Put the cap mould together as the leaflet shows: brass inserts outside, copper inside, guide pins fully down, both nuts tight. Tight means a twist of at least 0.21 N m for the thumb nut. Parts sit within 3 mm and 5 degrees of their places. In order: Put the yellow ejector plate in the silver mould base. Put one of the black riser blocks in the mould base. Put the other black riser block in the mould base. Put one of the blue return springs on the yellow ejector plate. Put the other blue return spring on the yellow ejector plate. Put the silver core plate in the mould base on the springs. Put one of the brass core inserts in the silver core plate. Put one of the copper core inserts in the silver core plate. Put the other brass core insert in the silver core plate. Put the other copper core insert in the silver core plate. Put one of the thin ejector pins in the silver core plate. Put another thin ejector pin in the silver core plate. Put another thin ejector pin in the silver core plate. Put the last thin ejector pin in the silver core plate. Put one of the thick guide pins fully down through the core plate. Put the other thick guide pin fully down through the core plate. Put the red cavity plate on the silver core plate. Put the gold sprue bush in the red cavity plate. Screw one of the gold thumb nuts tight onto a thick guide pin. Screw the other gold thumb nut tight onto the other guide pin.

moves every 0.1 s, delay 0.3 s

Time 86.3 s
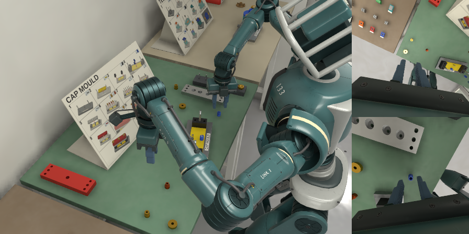C543 R546749539500600501599500511034e592669594 L486689418500600501516499599025e527661362

R500520499
R500512500
hold
hold
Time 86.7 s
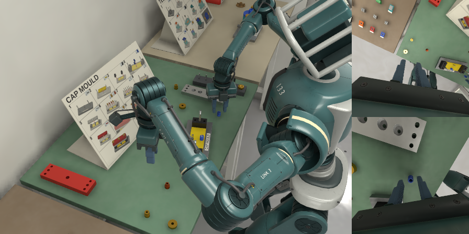C543 R546755538500600501599500511034e589672593 L486689418500600501516499599025e527661362

R500500500500500500466
hold
hold
hold
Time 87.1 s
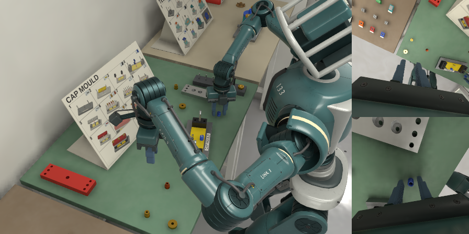C543 R546758538500600501599500511034e589674593 L486689418500600501516499599025e527661362

hold
hold
hold
hold
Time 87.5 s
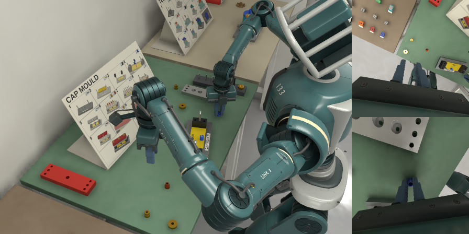C543 R546758538500600501599500511013e589674593 L486689418500600501516499599025e527661362

R498493497500498500500
R495485493500496500500
R489476486500492500500
R484469478500488500500
R480463472500484500500
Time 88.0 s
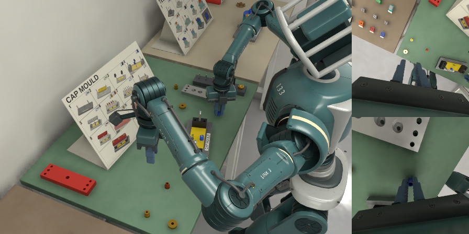C543 R545756538500600501599500513013e588674593 L486689418500600501516499599025e527661362

R478460470500483500500e475477479
R480465473500483500500
R483472477500485500500
R483479477500486500500
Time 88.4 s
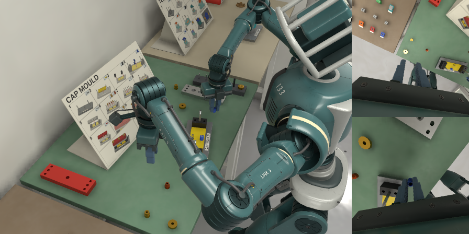C543 R538743528500600501595500531013e582668588 L486689418500600501516499599025e527661362

R482484475500487500500
R482495474500488500500
R482506476500489500500
R483514477500488500500
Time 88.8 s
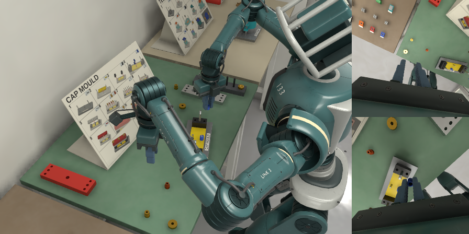C543 R531732518500600501586500550013e573661580 L486689418500600501516499599025e527661362

R483518477499486500500
R483520477500485501500
R484521478500487501500
R488519483500491500500
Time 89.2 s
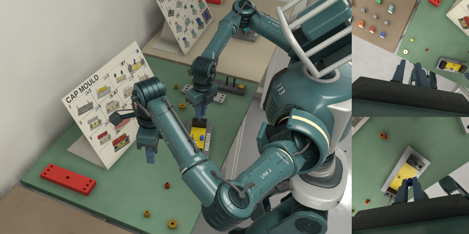C543 R523734507500600501576499565013e564663571 L486689418500600501516499599025e527661362

R493515490500495500500
R497509496500497501500
hold
hold
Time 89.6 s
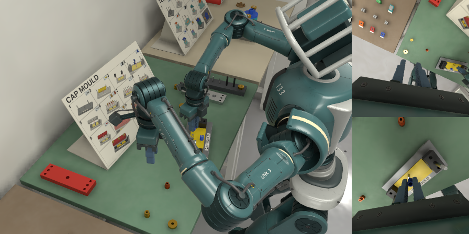C543 R518742499501600501565499576013e556669562 L486689418500600501516499599025e527661362

hold
R501504500
R501508500e499500498
R500510500499500499500
R500507500
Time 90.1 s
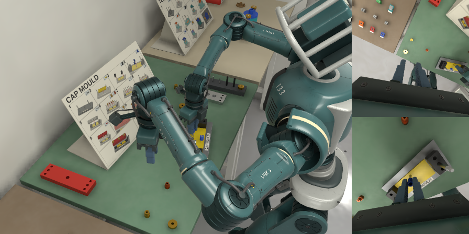C543 R517744499499600501563500577013e556670561 L486689418500600501516499599025e527661362

R500504500
hold
hold
hold
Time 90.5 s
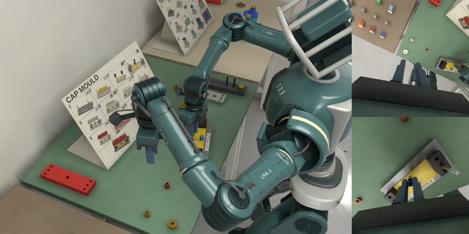C543 R517747499500600500563500577013e555671561 L486689418500600501516499599025e527662362

R500505500
R500510500
R500511500
R500508500
R500505500
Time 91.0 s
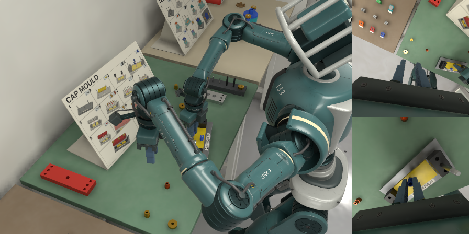C543 R517748499500600500563500577013e555672561 L486689418500600501516499599025e527662362

hold
hold
R500501500500500500512
hold
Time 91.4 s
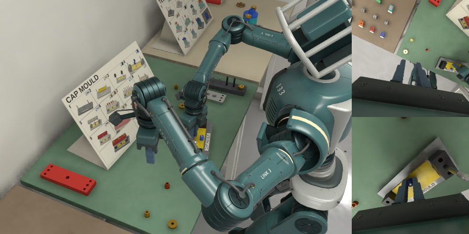C543 R517751499500600500563500577013e555674561 L486689418500600501516499599025e527662362

R500501500
hold
hold
hold
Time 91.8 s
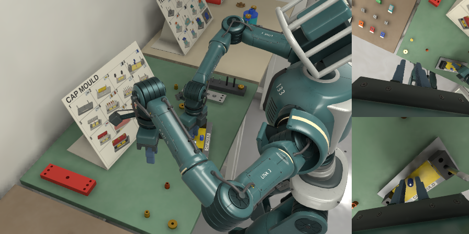C543 R517752499500600500563500577025e555674560 L486689418500600501516499599025e527662362

R500486501
R501472504500500500540
R502460510500499500540
R503458516500498500540
R504465525500497500540
R507478534500496500532
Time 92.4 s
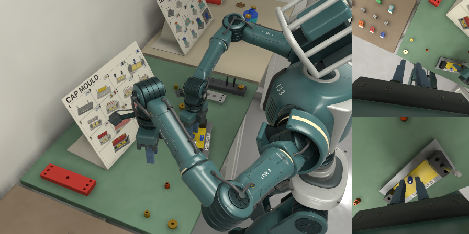C543 R517746500500600500563500577026e556671562 L486689418500600501516499599025e527662362

R509491543500496499500
R510500549500495499500
R511507552501495500500e531503532
R511511551501495500500e532503529
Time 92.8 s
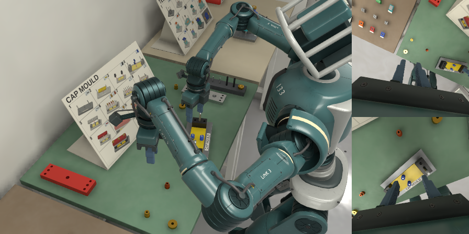C543 R519732509500600500560500580062e563664570 L486689418500600501516499599025e527662362

R510515551500494500500
R510518549500494500500
R510520549500495500500
R510520549501495500500
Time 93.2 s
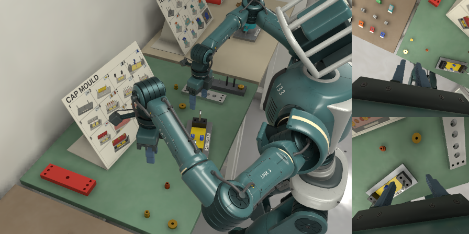C543 R524734530500600500554500584076e576665584 L486689418500600501516499599025e527662362

R510520549501495500500
R510520548500495500500
R508517543500495500500e523507510
R508515536e516504506
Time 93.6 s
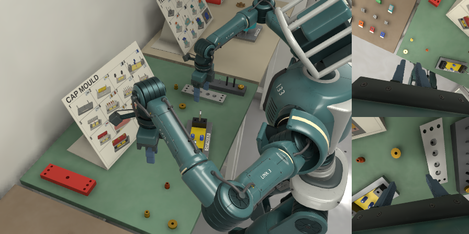C543 R528742551500600500547500588076e589670593 L486689418500600501516499599025e527662362

R504508520501498500500
hold
hold
hold
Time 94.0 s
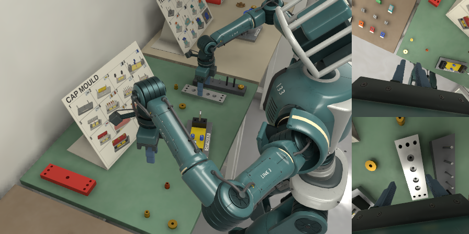C543 R532749569500600500541500591076e599674597 L486689418500600501516499599025e527661362

R500509500
R500518500
R500523500
R500520500
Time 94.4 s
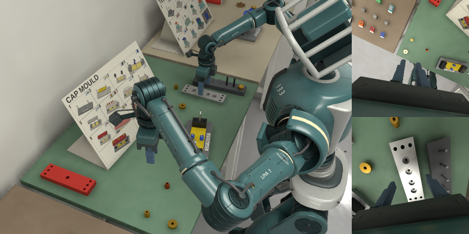C543 R532750570500600501541499591076e600674597 L486689418500600501516499599025e527662362

R500513500
hold
hold
R500500500499500500460
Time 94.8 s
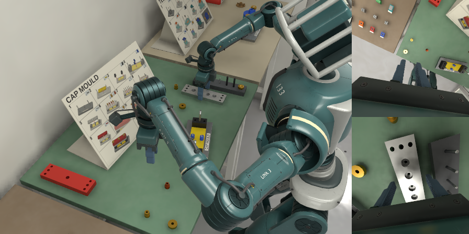C543 R532758570500600501541499591076e598677597 L486689418500600501516499599025e527662362

R500500500499500500460
R500500500500500500460
R500500500500500500460
R500500500500500500460
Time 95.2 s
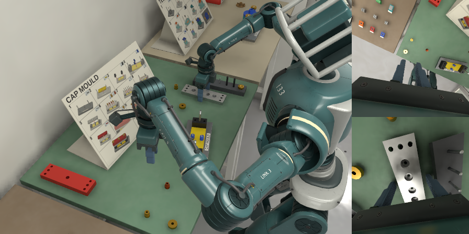C543 R532759570500600500541500591073e598678597 L486689418500600501516499599025e527662362

R500500500500500500490
R500500500500500500490
R500500500500500500490
hold
